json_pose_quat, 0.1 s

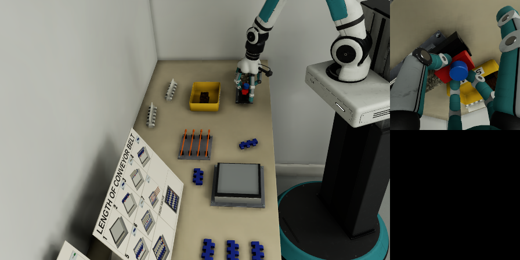R 330 -309 93, 17 -8 -98, 89 -41 19, 25, tips 0 -22 146, 89 -29 145, 12 16 145, -12 16 146, -89 -29 145. Base. Camera 942 1064 1056, -20 -75 -62, -95 31 -6
{"arm": {"position": [0.330, -0.309, 0.093], "rotation": [0.081, 0.838, 0.538, 0.050], "gripper": 0.025, "thumb": [0.000, -0.022, 0.146], "index": [0.089, -0.029, 0.145], "middle": [0.012, 0.016, 0.145], "ring": [-0.012, 0.016, 0.146], "little": [-0.089, -0.029, 0.145]}, "base": [0.000, 0.000, 0.000]}

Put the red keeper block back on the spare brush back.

{"arm": {"position": [0.331, -0.309, 0.083], "rotation": [0.083, 0.834, 0.543, 0.052], "gripper": 0.011, "thumb": [0.000, -0.007, 0.138], "middle": [0.008, 0.005, 0.140], "ring": [-0.008, 0.004, 0.140], "little": [-0.089, -0.028, 0.145]}}
